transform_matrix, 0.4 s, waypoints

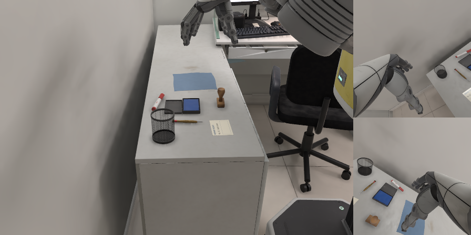R 527 -352 292, 0 0 -100, 100 0 0, 104, tips 9 -10 133, 25 112 135, 7 113 135, -11 113 131. L 541 66 393, 0 0 -100, -100 0 0, 104, tips 9 10 133, 25 -112 135, 6 -113 135, -11 -113 131. Camera 577 900 645, 6 -86 -51, -100 -6 -2
right matrix: 0.000 1.000 -0.002 0.527 1.000 0.000 0.000 -0.352 0.000 -0.002 -1.000 0.292; gripper: 0.104; thumb: 0.009 -0.010 0.133; index: 0.025 0.112 0.135; middle: 0.007 0.113 0.135; ring: -0.011 0.113 0.131
left matrix: 0.000 -1.000 -0.001 0.541 -1.000 0.000 0.001 0.066 -0.001 0.001 -1.000 0.393; gripper: 0.104; thumb: 0.009 0.010 0.133; index: 0.025 -0.112 0.135; middle: 0.006 -0.113 0.135; ring: -0.011 -0.113 0.131

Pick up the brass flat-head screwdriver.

right matrix: 0.000 1.000 -0.002 0.528 1.000 0.000 0.000 -0.352 0.000 -0.002 -1.000 0.292; gripper: 0.087; index: 0.019 0.112 0.135; middle: 0.005 0.065 0.119; ring: -0.012 0.068 0.124
left matrix: 0.000 -1.000 -0.001 0.542 -1.000 0.000 0.001 0.066 -0.001 0.001 -1.000 0.393
